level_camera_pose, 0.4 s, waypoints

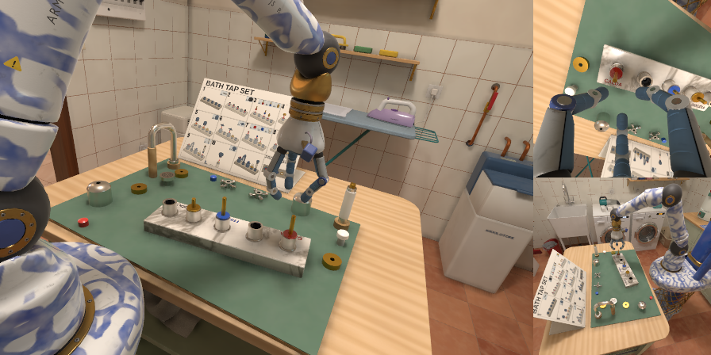R 84 274 516, -1 100 -1, -88 0 48, 45, tips 0 -31 146, 26 15 146, -26 15 146. Base. Camera 440, 6 44 90, 99 -13 0
R521569379499600499412500548045t500500500i500500500m500500500 B500500500

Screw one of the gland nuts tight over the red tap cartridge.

R545582373500600500414500552052t500497500i503501500m497502500
